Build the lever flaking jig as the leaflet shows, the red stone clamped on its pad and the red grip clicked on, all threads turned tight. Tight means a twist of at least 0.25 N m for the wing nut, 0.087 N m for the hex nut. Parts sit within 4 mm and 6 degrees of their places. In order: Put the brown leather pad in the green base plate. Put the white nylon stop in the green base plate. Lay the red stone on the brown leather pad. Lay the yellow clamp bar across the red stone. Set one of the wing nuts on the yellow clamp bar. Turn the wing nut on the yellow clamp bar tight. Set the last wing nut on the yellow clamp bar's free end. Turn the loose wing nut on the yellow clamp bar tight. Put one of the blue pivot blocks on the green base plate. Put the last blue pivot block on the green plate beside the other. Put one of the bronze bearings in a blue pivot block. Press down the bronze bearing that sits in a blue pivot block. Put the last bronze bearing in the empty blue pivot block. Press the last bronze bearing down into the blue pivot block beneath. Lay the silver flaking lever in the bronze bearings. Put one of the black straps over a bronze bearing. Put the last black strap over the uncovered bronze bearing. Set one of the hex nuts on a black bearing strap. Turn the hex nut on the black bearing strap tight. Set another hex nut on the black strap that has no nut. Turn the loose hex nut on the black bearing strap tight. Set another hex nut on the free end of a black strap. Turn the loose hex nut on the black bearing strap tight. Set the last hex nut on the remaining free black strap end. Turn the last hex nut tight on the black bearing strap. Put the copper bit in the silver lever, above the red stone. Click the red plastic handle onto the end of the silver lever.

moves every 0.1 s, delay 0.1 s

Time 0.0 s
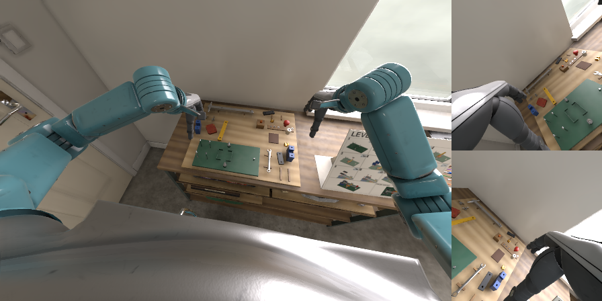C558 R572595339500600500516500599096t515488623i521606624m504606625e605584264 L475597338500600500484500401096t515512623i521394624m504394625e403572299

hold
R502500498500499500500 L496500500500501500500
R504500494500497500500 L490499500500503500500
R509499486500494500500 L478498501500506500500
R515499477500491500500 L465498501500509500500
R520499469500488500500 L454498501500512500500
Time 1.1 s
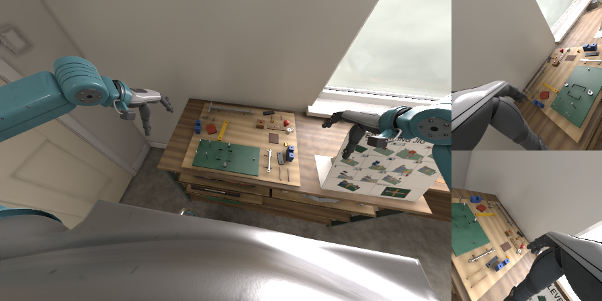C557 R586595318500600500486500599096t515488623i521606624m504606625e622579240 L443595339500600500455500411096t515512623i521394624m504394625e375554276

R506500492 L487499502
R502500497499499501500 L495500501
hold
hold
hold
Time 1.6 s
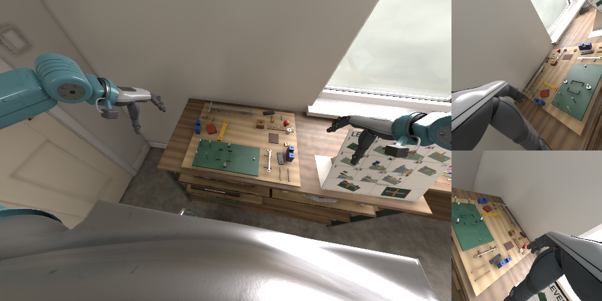C558 R588595315499600500482500598096t515488623i521606624m504606625e626576233 L438595340500600500451500413096t515512623i521394624m504394625e372547270

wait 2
R500503500 L500502500
R500508501e503503500 L500508500e500507500
R500515501e505509500 L500516500e500516501
R500522501e505514499 L500522500499501500500e500522501
R500527500e504516497 L500526501e500523501
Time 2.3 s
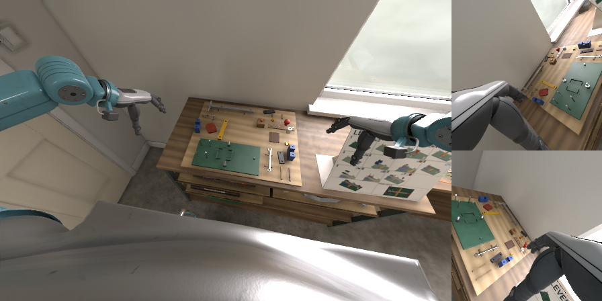C558 R588596314499600500482500598096t515488623i521606624m504606625e627574232 L438596339500600500451500413096t515512623i521394624m504394625e371548269

R500527499e504516498 L500526500e500522501
R500523500e504517500 L500523500e499521501
R500522500e504517501 L500522501e499520501
R500522501e504517501 L500523501e499520501
R500523500e504517500 L500523500e499519501
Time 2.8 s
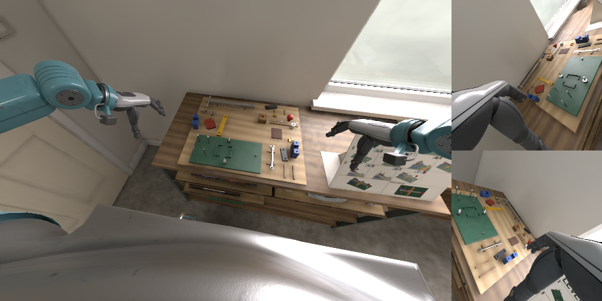C558 R588597311500600500482500598096t515488623i521606624m504606625e628570229 L437597336500600499451499413096t515512623i521394624m504394625e371546267

R500521500e504516501 L500522499e499518500
R500522500e504516500 L500522500e499518500
R500521500e504514500 L500521500e499516501
R500517499e505512501 L500516500e499513500
R500510499e506507502 L500509499e499509500
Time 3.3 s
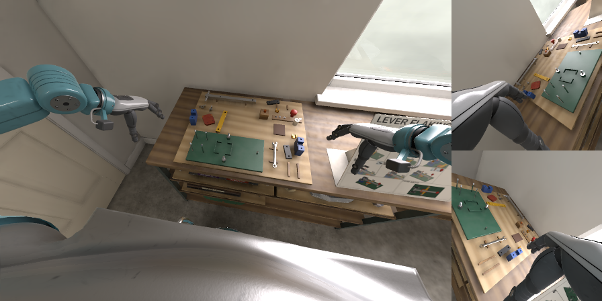C558 R587596308500600500482500598096t515488623i521606624m504606625e630567225 L437596332500600499451499413096t515512623i521394624m504394625e369544264

R500503500e504501501 Le499504499
hold
L500500500501500500500
hold
hold
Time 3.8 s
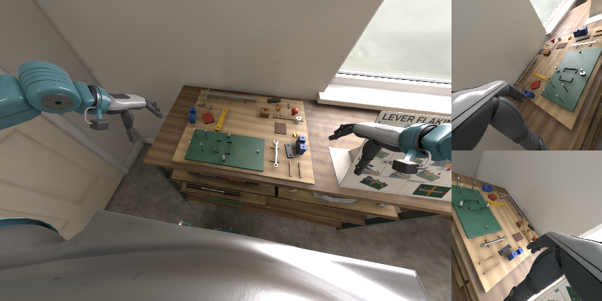C557 R587594307499600500482500598096t515488623i521606624m504606625e631565225 L436594332500600500451500413096t515512623i521394624m504394625e369543263

L500501500
B507502500
B520505499
B535509498
B546512497
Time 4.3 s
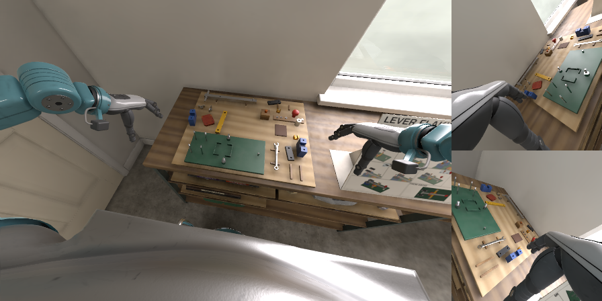C557 R587594307499600500482500598096t515488623i521606624m504606625e631565225 L436594332500600501451500413096t515512623i521394624m504394625e369542264

B550513497
B547512497
B538509498
B525506499
hold
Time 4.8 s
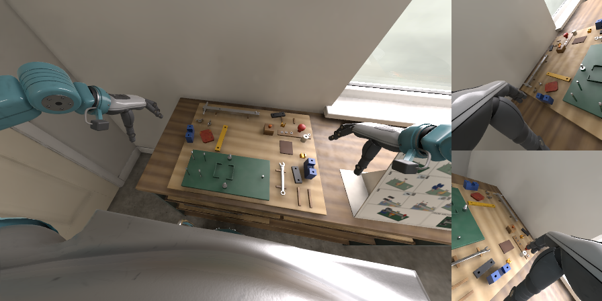C558 R587595307499600499482500598096t515488623i521606624m504606625e631565224 L436595331500600500451500413096t515512623i521394624m504394625e369542262

R500499497
hold
hold
hold
hold
